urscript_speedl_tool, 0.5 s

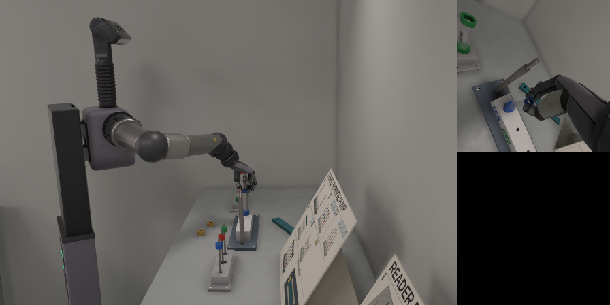R 35 474 1556, -2 100 -1, 96 2 27, 9, tips 11 29 104, 20 50 105, 5 51 105, -9 35 49. Base. Camera 604, -1 21 98, 100 4 0

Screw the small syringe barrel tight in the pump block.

speedl(in_tool([0.000, 0.001, -0.001, -0.01, 0.01, 1.72]), a=5)
rq_move(255)
set_thumb([-0.005, -0.022, 0.008])
set_index([0.003, 0.015, 0.005])
set_middle([0.000, 0.009, 0.004])
set_ring([0.000, 0.002, -0.003])
set_base([0.000, 0.000, 0.000])
